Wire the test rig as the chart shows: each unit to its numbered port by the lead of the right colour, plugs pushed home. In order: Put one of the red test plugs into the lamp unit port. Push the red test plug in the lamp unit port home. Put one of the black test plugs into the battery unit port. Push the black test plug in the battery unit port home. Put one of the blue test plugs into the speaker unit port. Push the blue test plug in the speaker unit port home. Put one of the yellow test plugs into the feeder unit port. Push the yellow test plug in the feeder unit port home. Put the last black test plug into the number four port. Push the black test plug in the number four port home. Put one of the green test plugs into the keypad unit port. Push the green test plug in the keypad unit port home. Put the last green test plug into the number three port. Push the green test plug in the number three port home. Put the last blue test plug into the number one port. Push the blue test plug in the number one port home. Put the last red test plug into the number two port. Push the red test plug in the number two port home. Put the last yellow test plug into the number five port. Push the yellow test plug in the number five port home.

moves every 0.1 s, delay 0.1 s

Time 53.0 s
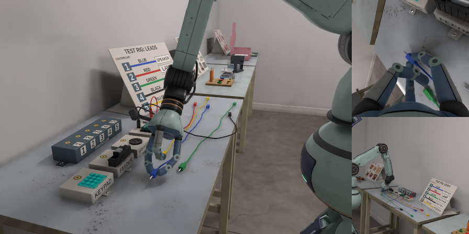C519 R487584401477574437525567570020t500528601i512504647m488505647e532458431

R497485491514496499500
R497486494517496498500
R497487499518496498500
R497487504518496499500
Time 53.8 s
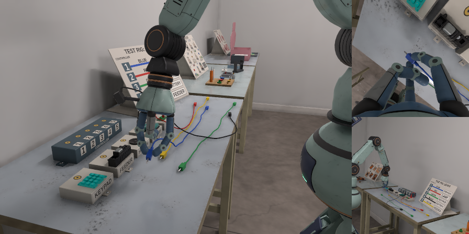C519 R485573405487597478517525595020t500528601i512504647m488505647e542442415

R496489522518496498500
R497490523518496498500
R496490523519496499500
R496490523519496498500
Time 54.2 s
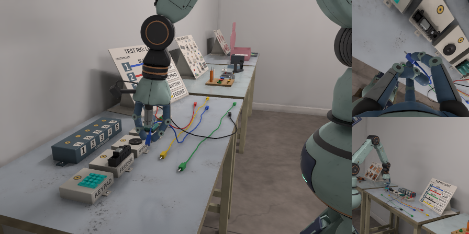C519 R483568415489599502511499599020t500528601i512504647m488505647e545440413

R496491522519496498500
R494493521519496498500
R492495520519496498500
R490496520518496498500
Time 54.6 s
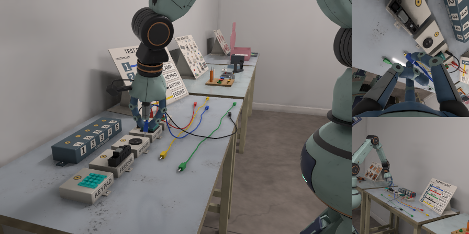C519 R481564425490595528504472596020t500528601i512504647m488505647e544440410

R487498519519495498500
R486500518519496498500
R484502516519496498500
R482503516519496498500
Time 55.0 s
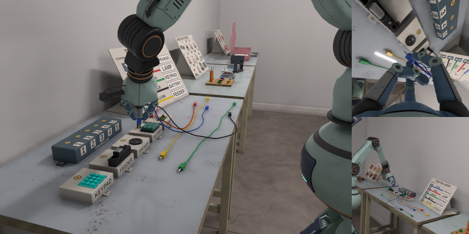C519 R475563434490585552497448585020t500528601i512504647m488505647e539444407

R482505515519496498500
R482509514518496499500
R483516514512497499500
R485522514506498499500
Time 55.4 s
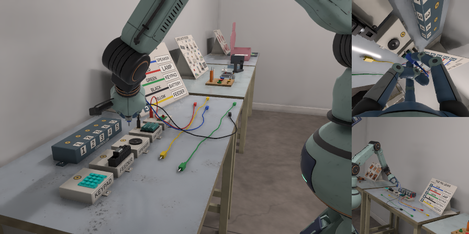C519 R466565441488570571491428569020t500528601i512504647m488505647e530454404

R487525513503499500500
R490523510
R495515505
hold
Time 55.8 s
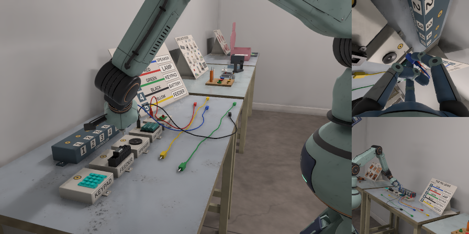C519 R461575446488567573490426567020t500528601i512504647m488505647e523465405

hold
hold
hold
R501504500501500500500
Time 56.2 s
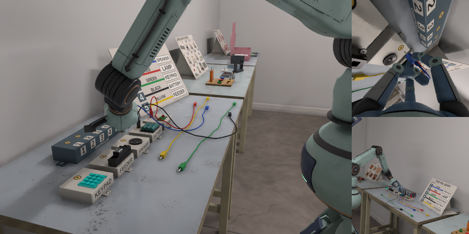C519 R461575446488567573490426567020t500528601i512504647m488505647e523466405

R501508501
R500509501501500500500
R500508500
R500508499
